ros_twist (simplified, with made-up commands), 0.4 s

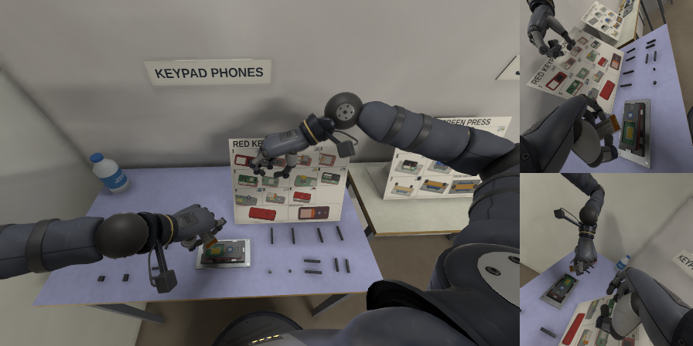R 425 -150 223, -2 26 -96, 29 93 25, 10, tips 17 30 107, 18 65 107, 7 44 74, -10 40 66, -21 39 60. L 375 32 104, 11 -4 -99, -34 94 -7, 16, tips 17 -25 107, 18 -67 108, 6 -45 63, -10 -43 56, -22 -42 51. Base. Head -19 49. Camera 124 -25 608, 62 -21 -75, -32 -95 0

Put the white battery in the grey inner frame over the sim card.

right_twist: {linear: {x: 0.000, y: 0.000, z: 0.000}, angular: {x: 0.00, y: 0.00, z: 0.00}}
right_gripper: {position: 0.010}
right_thumb: {thumb_x: 0.000, thumb_y: 0.000, thumb_z: 0.000}
right_index: {index_x: 0.000, index_y: 0.000, index_z: 0.000}
right_middle: {middle_x: 0.000, middle_y: 0.000, middle_z: 0.000}
right_ring: {ring_x: 0.000, ring_y: 0.000, ring_z: 0.000}
right_little: {little_x: 0.000, little_y: 0.000, little_z: 0.000}
left_twist: {linear: {x: -0.009, y: -0.005, z: -0.058}, angular: {x: -0.14, y: 0.22, z: 1.13}}
left_gripper: {position: 0.000}
left_thumb: {thumb_x: 0.000, thumb_y: 0.000, thumb_z: 0.000}
left_index: {index_x: 0.000, index_y: 0.000, index_z: 0.000}
left_middle: {middle_x: 0.000, middle_y: 0.000, middle_z: 0.000}
left_ring: {ring_x: 0.000, ring_y: 0.000, ring_z: 0.000}
left_little: {little_x: 0.000, little_y: 0.000, little_z: 0.000}
cmd_vel: {linear: {x: 0.000, y: 0.000}, angular: {z: 0.000}}
head: {pan: 0.00, tilt: 0.00}
